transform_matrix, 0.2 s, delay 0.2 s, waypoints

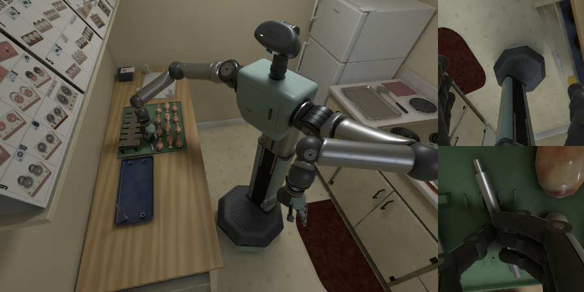R 421 -588 23, -5 4 -100, -86 52 6, 0, tips 0 -26 144, 23 -9 135, 0 -8 135, -23 -8 135. L 356 340 331, 0 0 -100, 48 -88 -1, 126, tips 0 76 145, 23 -74 147, 0 -74 147, -23 -74 147. Base. Camera 800 462 1106, -46 -49 -74, -74 67 1
right matrix: -0.516 -0.855 -0.045 0.421 -0.856 0.515 0.035 -0.588 -0.007 0.057 -0.998 0.023; gripper: 0.000; thumb: 0.000 -0.026 0.144; index: 0.023 -0.009 0.135; middle: 0.000 -0.008 0.135; ring: -0.023 -0.008 0.135
left matrix: 0.876 0.482 -0.004 0.356 0.482 -0.876 0.005 0.340 -0.001 -0.006 -1.000 0.331; gripper: 0.126; thumb: 0.000 0.076 0.145; index: 0.023 -0.074 0.147; middle: 0.000 -0.074 0.147; ring: -0.023 -0.074 0.147
base: 0.000 0.000 0.000

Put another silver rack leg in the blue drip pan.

right matrix: -0.515 -0.856 -0.053 0.419 -0.857 0.513 0.040 -0.587 -0.007 0.066 -0.998 0.020; gripper: 0.015; thumb: 0.000 -0.024 0.145; index: 0.023 0.009 0.146; middle: 0.000 0.008 0.146; ring: -0.023 0.009 0.147
left matrix: 0.876 0.482 -0.003 0.354 0.482 -0.876 -0.001 0.340 -0.003 -0.001 -1.000 0.331
